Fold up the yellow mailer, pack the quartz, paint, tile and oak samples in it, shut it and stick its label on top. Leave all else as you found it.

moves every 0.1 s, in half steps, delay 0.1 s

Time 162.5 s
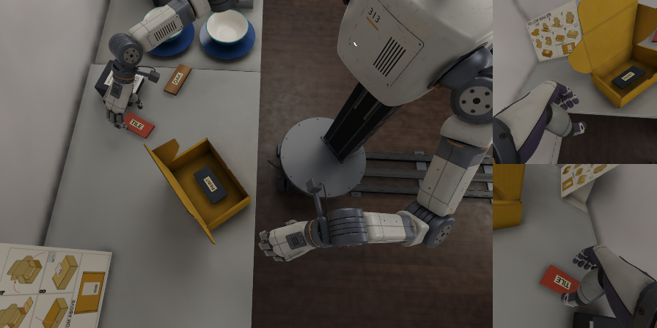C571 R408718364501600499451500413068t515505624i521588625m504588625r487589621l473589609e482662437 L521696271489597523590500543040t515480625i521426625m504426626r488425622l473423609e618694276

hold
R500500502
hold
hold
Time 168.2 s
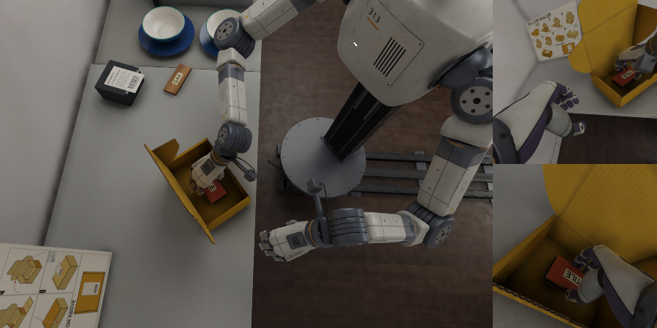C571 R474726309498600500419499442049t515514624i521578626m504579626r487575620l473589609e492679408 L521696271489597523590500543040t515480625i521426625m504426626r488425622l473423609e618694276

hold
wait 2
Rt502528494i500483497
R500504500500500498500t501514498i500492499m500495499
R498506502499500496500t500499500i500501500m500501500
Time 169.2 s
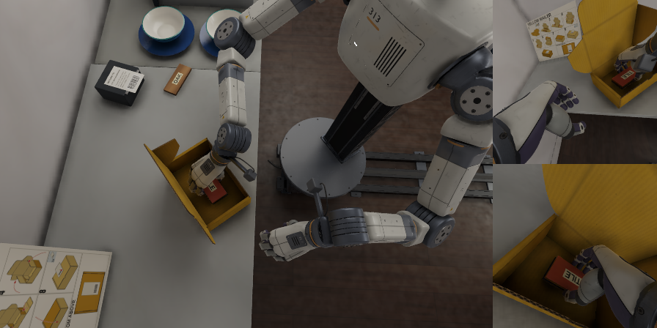C571 R474726309499600500419499442055t515511625i521581626m504581626r488576620l473590608e492679408 L521696271489597523590500543040t515480625i521426625m504426626r488425622l473423609e618694276

Rt500496500i500504500r500511501l500501500
Rt500501500r500504500l500496502
Rt500501500r500499500l500494502
hold
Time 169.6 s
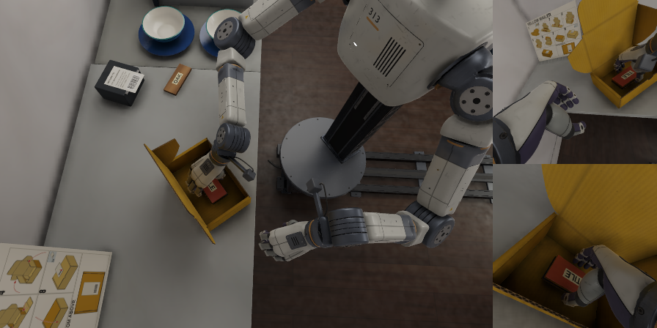C571 R473727310500600500419500442068t515505625i521588626m504588626r488590622l473595607e493680408 L521696271489597523590500543040t515480625i521426625m504426626r488425622l473423609e618694276

R500500500l500498501
hold
R500492500
R500484500
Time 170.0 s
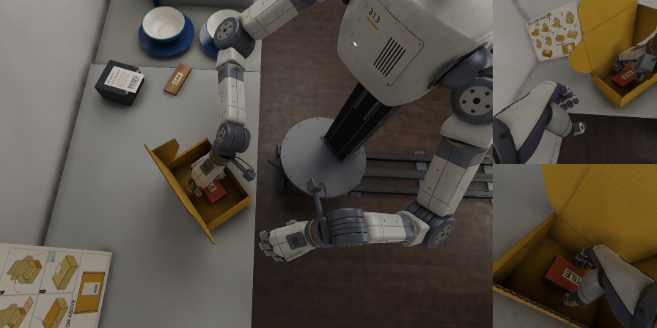C571 R473727310500600500419500442068t515505625i521588626m504588626r488588621l473590609e493680408 L521696271489597523590500543040t515480625i521426625m504426626r488425622l473423609e618694276

R500456502
R503426506m500499500r500499500
R507410529t500503500m500499499r500498500l500498500
R516420566t501513500i499495500m500496499r500498500e474476558
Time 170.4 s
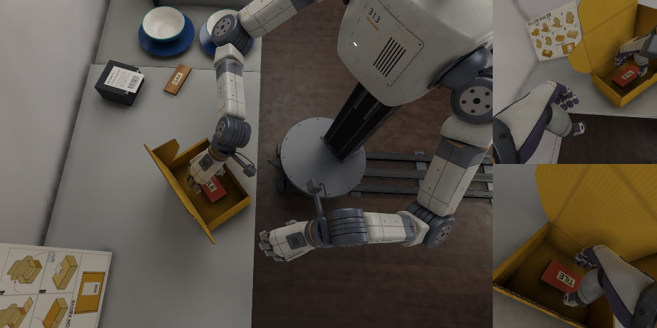C571 R474717311500600500419500442067t515505625i521588626m504588626r488588621l473590609e491677408 L521696271489597523590500543040t515480625i521426625m504426626r488425622l473423609e618694276

R508446600t500505500i500498500m500498500e476482592
R489468620t501514499i500492500m500495500e482484613
R465486624t500495500i500500499m499500500e488480624
R447494621m500501500
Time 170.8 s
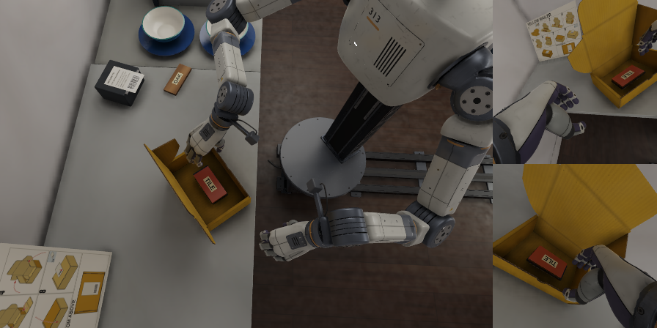C571 R474707330499600500419499442050t516517624i521582626m504583625r488586621l473588609e486673424 L521696271489597523590500543040t515480625i521426625m504426626r488425622l473423609e618694276

R438502619500506498500i500503500m500502500
R440506618500514498500
R445512622502526500500
R445514624502536500500e521470594
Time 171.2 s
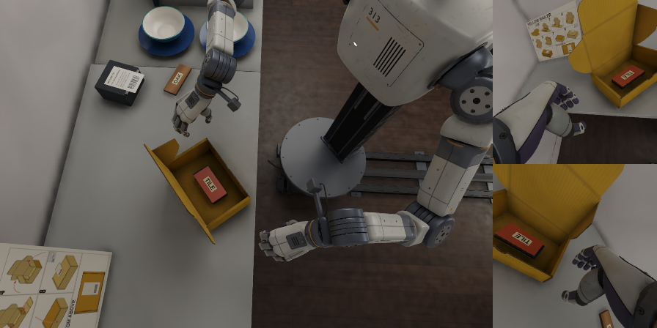C571 R463707353500600500415500447061t515509625i521585626m504585625r488586621l473588609e487669448 L521696271489597523590500543040t515480625i521426625m504426626r488425622l473423609e618694276

R446518619500546500500e523470581
R446520619500554500500e523472571
R448524619500560500500
R449524621500564500500
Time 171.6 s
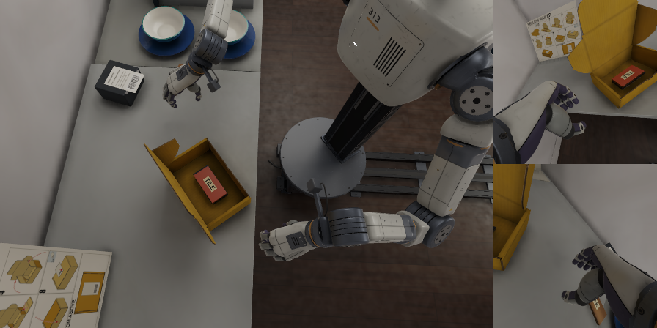C571 R452711377500600500403500476061t515509625i521585626m504585625r488586621l473588609e492663465 L521696271489597523590500543040t515480625i521426625m504426626r488425622l473423609e618694276

R449526621502568500500
R450528619502570500500
R456524603502562500500
R461520588500550500500
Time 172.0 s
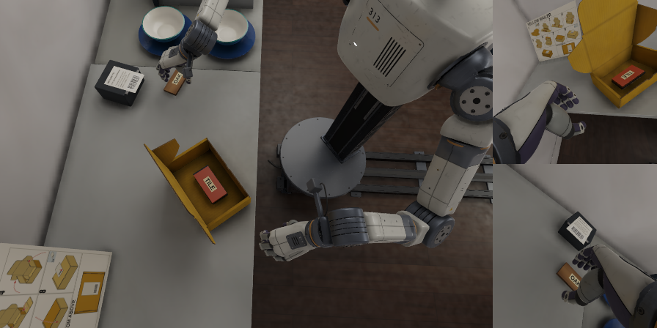C571 R442716401500600500403500522061t515509625i521585626m504585625r488586621l473588609e496660473 L521696271489597523590500543040t515480625i521426625m504426626r488425622l473423609e618694276

R474514560500534500500
hold
hold
R502500498
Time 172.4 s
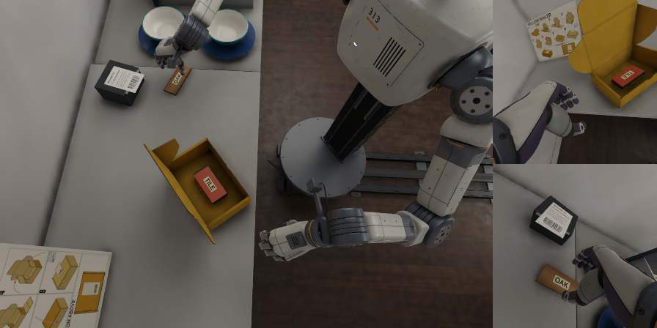C571 R438718411500600499409500541061t515509625i521585626m504585625r488586621l473588609e498659476 L521696271489597523590500543040t515480625i521426625m504426626r488425622l473423609e618694276

hold
R500500500
hold
R500524500e500502498
R502562502e503516493
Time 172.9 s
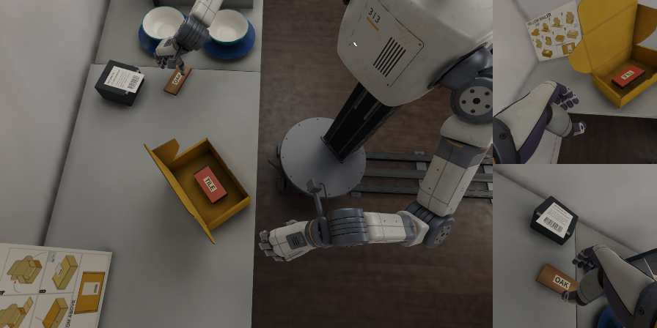C571 R438718411500600500409500541061t515509625i521585626m504585625r488586621l473588609e498659476 L521696271489597523590500543040t515480625i521426625m504426626r488425622l473423609e618694276

R504576501e504524491
R502564502t500501500i500499500m500499500r500499500l500499500
R500540500t500504500i500496500m500495500r500495500l500494500
R502526500i500496500
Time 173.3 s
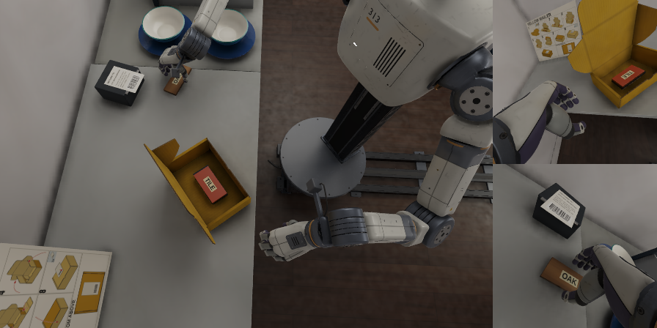C571 R438730411500600500409500541061t515509625i521585626m504585625r488586621l473588609e498663474 L521696271489597523590500543040t515480625i521426625m504426626r488425622l473423609e618694276

R500514500t500504500i500495500m500495500r500495500l500495500
Rt500504500i500495500m500495500r500495500l500495500
R500502500i500495500m500495500r500495500l500495500
R502502500500498500500t500504500i500495500m500495500r500495500l500495500
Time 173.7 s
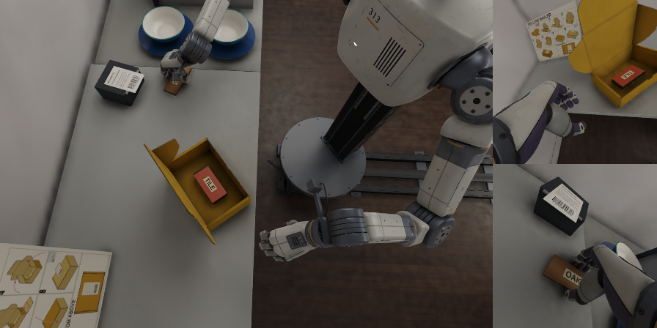C571 R438733411500600500409500541051t515513625i521579626m504579625r488580621l473580609e498664473 L521696271489597523590500543040t515480625i521426625m504426626r488425622l473423609e618694276

Rt500499500i500494500m499500500r500495500l500495500
Rt500501500i500499500m500499500r500494500
Rt500513498i500495499m500497499r500499500
Rt501524495i500489497m500494498r500497499
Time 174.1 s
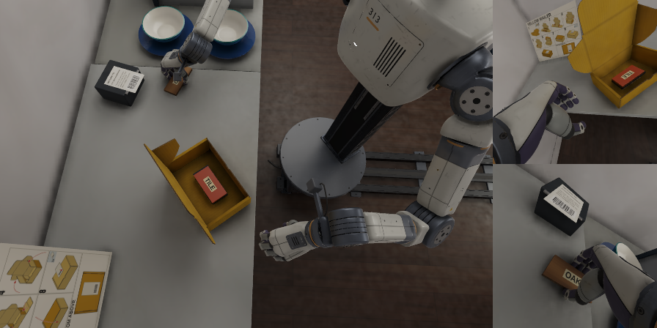C571 R438733411500600500408500540049t515513625i521576626m504577625r488574622l473574609e498664474 L521696271489597523590500543040t515480625i521426625m504426626r488425622l473423609e618694276

R500498500t502531493i500485497m500492498r500495499
R500486500t501528493r500495499
R499468496t501529493i499483497m501491498l500498500
R506448487500494500500
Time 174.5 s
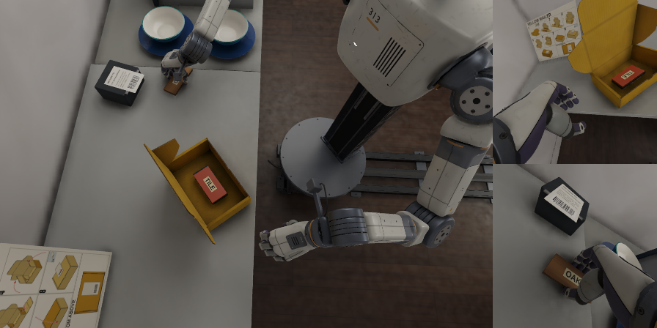C571 R439733411500600500408500540044t516516624i521576625m504575625r487574621l473573609e498664474 L521696271489597523590500543040t515480625i521426625m504426626r488425622l473423609e618694276

R515436469500484500500
R530432440500470500500
R542432415500460500500
R549438398500452500500
